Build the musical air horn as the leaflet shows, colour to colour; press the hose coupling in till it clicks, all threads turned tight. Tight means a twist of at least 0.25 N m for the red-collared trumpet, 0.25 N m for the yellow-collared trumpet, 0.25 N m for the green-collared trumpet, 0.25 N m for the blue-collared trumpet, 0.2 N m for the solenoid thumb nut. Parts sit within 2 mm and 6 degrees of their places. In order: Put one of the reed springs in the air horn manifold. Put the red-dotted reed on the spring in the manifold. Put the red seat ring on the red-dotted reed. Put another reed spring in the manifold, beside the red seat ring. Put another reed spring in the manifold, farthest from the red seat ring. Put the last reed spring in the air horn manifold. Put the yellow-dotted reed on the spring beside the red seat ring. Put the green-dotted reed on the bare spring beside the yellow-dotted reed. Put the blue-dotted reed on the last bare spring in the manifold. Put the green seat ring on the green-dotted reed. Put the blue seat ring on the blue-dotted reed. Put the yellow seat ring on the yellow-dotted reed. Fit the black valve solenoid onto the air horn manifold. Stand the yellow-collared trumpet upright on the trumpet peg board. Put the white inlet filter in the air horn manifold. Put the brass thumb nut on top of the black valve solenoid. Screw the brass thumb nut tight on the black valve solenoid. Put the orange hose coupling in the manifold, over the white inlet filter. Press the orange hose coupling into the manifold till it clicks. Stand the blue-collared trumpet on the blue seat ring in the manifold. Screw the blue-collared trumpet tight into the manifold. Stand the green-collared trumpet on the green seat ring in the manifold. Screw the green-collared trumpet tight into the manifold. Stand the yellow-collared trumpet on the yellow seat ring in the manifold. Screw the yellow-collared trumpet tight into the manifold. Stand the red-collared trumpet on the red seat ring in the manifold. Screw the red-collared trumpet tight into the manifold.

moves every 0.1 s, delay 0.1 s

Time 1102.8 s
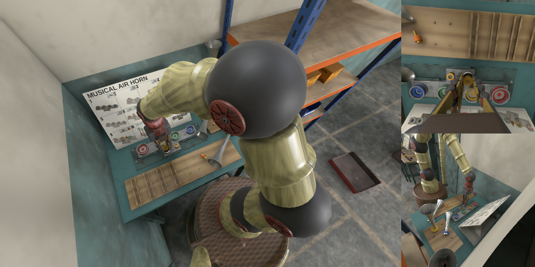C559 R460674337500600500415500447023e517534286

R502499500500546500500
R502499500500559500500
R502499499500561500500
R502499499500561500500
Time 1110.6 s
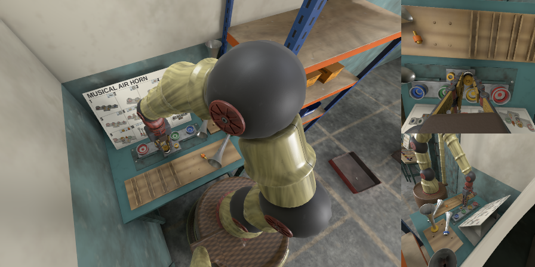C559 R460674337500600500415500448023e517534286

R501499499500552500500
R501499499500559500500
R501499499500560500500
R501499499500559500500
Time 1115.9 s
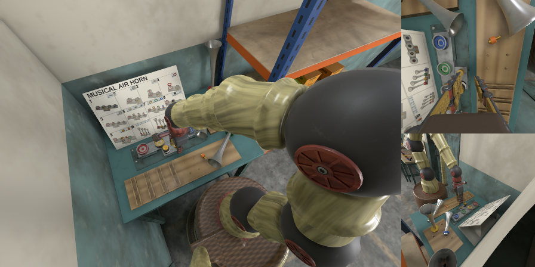C559 R475668335486598511548516414034e537530270

R521501496509466500500
R521500496510467499500
R520500497511467499500
R520500497512467498500
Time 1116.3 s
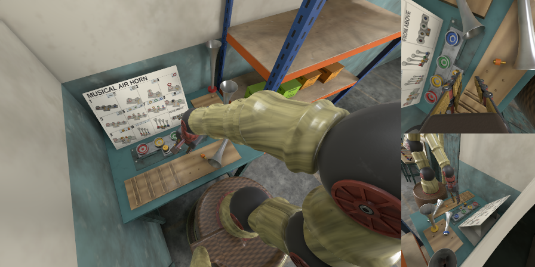C559 R483669333479597515582526449034e543531261

R521500496512467498500
R521500496513467497500
R522500496514468497500
R521501497514468496500
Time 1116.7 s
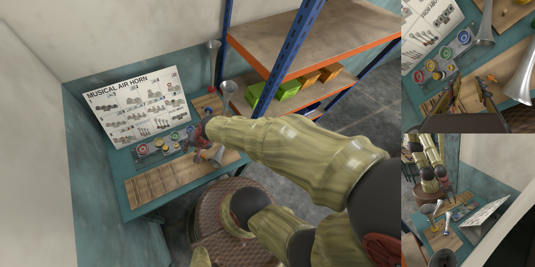C559 R491670332472594520596529498034e548535251

R521501497514468496500
R521502497515468496500
R521504496515469495500
R519506496515472495500
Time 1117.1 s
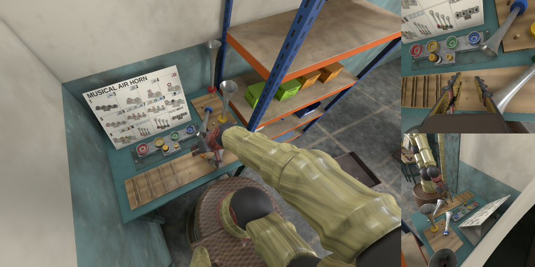C559 R499671331465590525587521546034e549543237

R514509498511481496500
R508511500506490497500
R503508500
hold
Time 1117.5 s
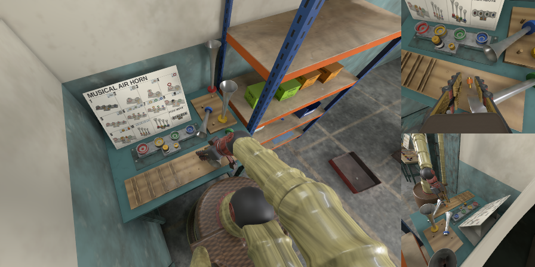C558 R505675330462588528570508571034e546551229

R501500500500500500500
hold
hold
hold
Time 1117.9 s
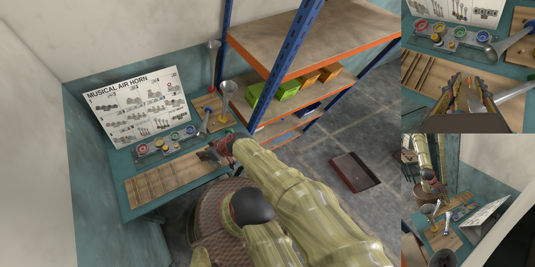C558 R505676330462588528569507572034e546552230

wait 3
R501505501500499500500
R501512501500498500500
R501515501
R501514501
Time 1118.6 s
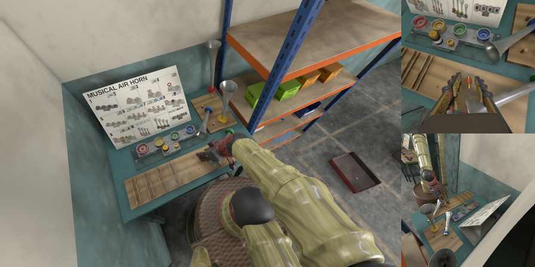C558 R505679330462588527568507573034e545552232

R501511500
R501507499
R501503500
hold
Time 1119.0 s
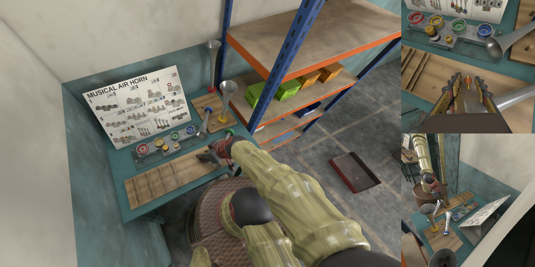C558 R505683331461588528568507573034e545554234

hold
R502500499
R502498499
R501497499
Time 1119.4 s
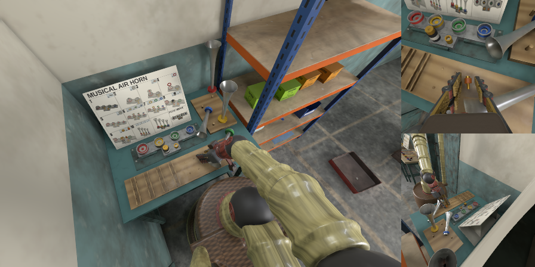C558 R505683331461588527568507573034e545554234

hold
hold
hold
R501499500500500500476
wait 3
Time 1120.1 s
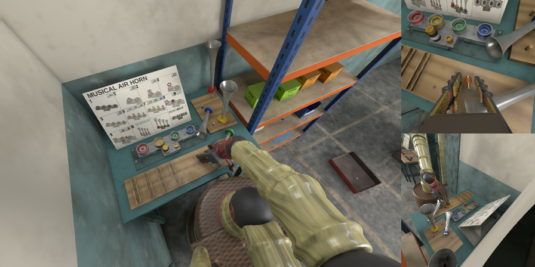C558 R505683330462588527568507573034e545554234

hold
hold
hold
hold
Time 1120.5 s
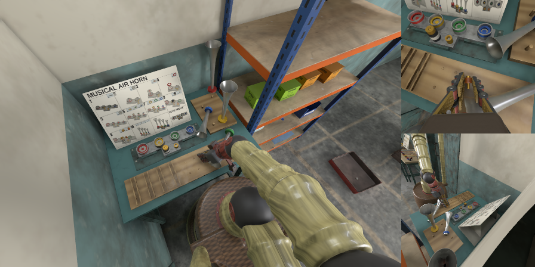C558 R505683330462588527568507573019e545554234

hold
hold
R501496501
R501492501
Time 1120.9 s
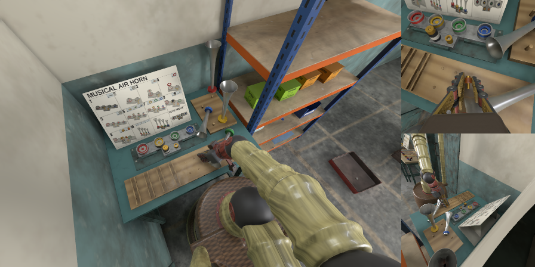C558 R505683330462588527568507573019e545554234

R500490501
R499490501
R499492501
hold
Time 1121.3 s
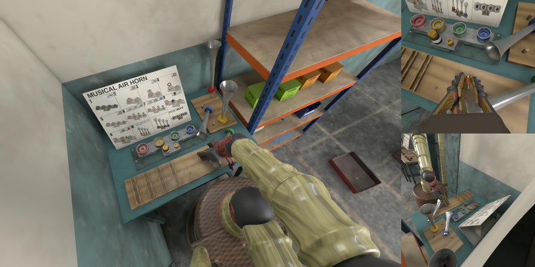C558 R504679331462588528568507573019e545553233

R501498500
hold
hold
R498493501497505504500
R495488502494511508500
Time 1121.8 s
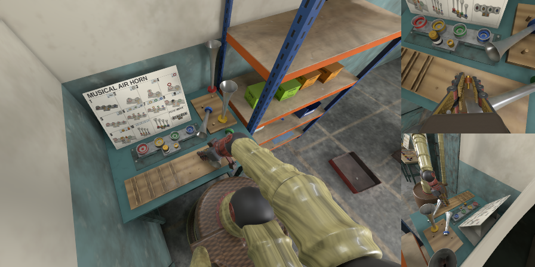C558 R504679331462588527569507572019e545552232

R492488504489518512500
R490493505486523515500
R488496506484525517500
R488496506483525517500
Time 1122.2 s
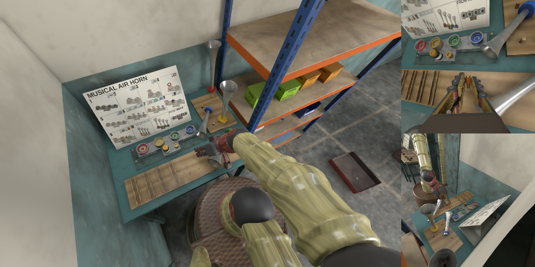C558 R500675332453585525582531548019e544550235

R488496506482525517500
R488497505481524517500
R488498505480524517500
R489497506480524516500
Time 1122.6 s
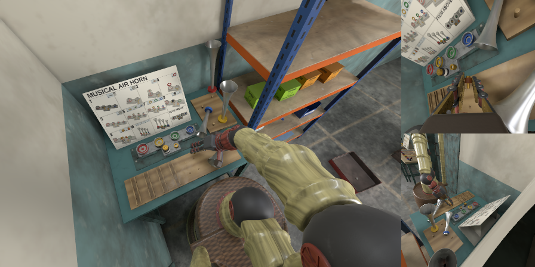C558 R495674334444580522583555511019e541547245

R489497506479523515500
R488497505478522516500
R488498505477521516500
R488498505477521515500
